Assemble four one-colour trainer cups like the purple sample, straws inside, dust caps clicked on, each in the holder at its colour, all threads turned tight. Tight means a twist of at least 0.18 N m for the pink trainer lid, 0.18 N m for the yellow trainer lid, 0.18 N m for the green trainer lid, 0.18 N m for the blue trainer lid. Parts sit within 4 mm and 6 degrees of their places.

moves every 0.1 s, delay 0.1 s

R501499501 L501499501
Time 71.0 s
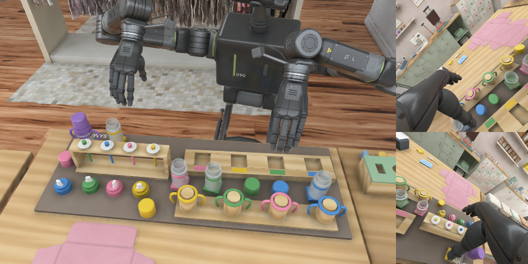C545 R454635430500600500474500403096t515488623i521606624m504606625r487607622l472604602e421628507 L552642395500600500526500597096t515512623i521394624m504394625r487393622l472396602e633619421

hold
Ri501500500r500489501l500498501
Ri502500500m501500500r500458494l502476507
Ri502500500m502500500r502437467l506446496
Rm502500500r503451448l507440468
Rl505463455
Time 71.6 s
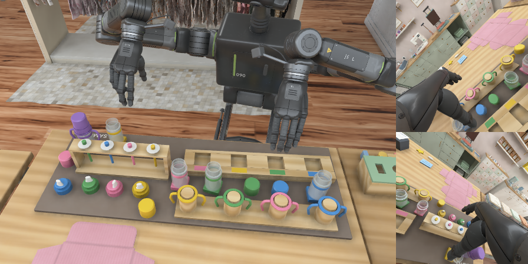C545 R454635430500600500474500403096t515488623i523605624m506606625r489542589l477548596e421628507 L552642395500600500526500597096t515512623i521394624m504394625r487393622l472396602e633619421

Rl501490466
Rl500500486
Rr500500495l500501494
R502494501 L501495501e499503498
R502486503499500500500r500500498e501499493 L502487503499500500500e494506495
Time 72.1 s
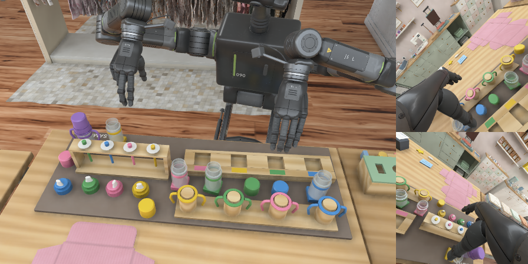C545 R454635430500600500474500403096t515488623i523606624m506606625r490540568l479539561e421628507 L552641395500600500526500597096t515512623i521394624m504394625r487393622l472396602e633619421

R502477503r500500499e502496488 L502477503e490504494
R501473503e504492488 L502472502e488501497
R501472501500500501500e505485491 L501472501e488496499
R501476500e504483495 L501477501e490495500
R501479499e504484496 L501479499e490496500
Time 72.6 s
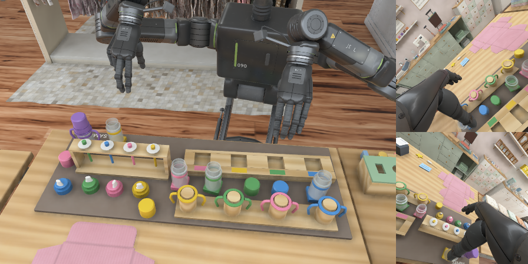C545 R454621431500600499474499403096t515488623i523606624m506606625r490540566l479539560e423622503 L552628396500600499526501597096t515512623i521394624m504394625r487393622l472396602e628618419

R501484499501500500500e504488496 L501484498e489501499
R501492498e502493497 L500493498501500500500e491506499
Re501498499 Le493508499
hold
hold
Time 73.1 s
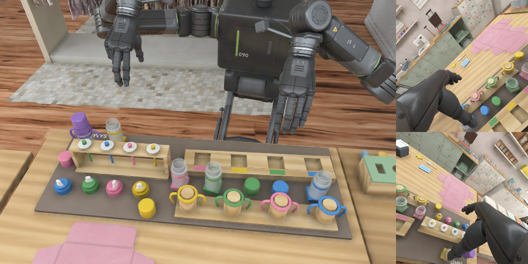C545 R454618430500600500474500403096t515488623i523606624m506606625r490540566l479539560e424619502 L552625395500600501526499597096t515512623i521394624m504394625r487393622l472396602e624620419

hold
hold
B500500502
B498500509
B495500522
B493499536
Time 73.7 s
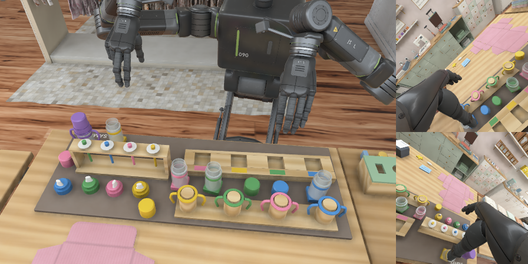C545 R456618428500600500476500403096t515488623i523606624m506606625r490540566l479539560e425619499 L554625395500600501524499597096t515512623i521394624m504394625r487393622l472396602e627620422

B491499549
B488499558
B486498566
B486498572
B486498573
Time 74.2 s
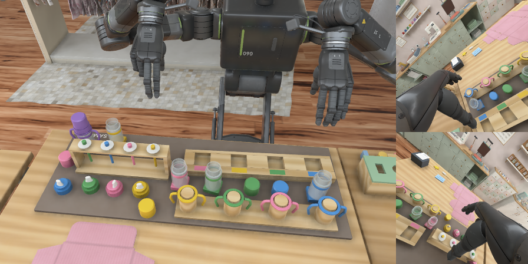C545 R476618417500600500494500400096t515488623i523606624m506606625r490540566l479539560e431619481 L578625402500600500506500600096t515512623i521394624m504394625r487393622l472396602e644620441

B485498574
B486498570
B488498563
R500499501 B489499555
B491499543
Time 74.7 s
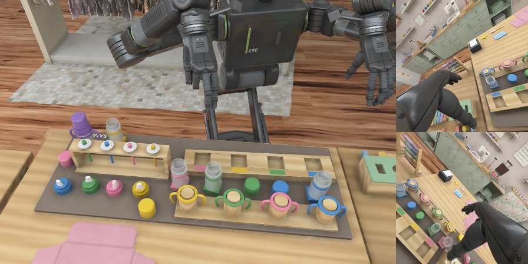C545 R507618407500600500521500402096t515488623i523606624m506606625r490540566l479539560e447619457 L610625420500600500479500598096t515512623i521394624m504394625r487393622l472396602e663620474

B494499531
B497500518
hold
hold
hold
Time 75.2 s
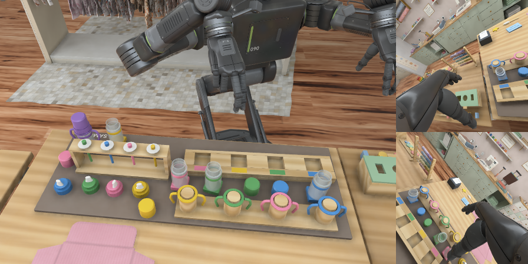C545 R520618405500600500530500405096t515488623i523606624m506606625r490540566l479539560e455619449 L621625428500600500470500595096t515512623i521394624m504394625r487393622l472396602e668620488

hold
hold
hold
hold
hold
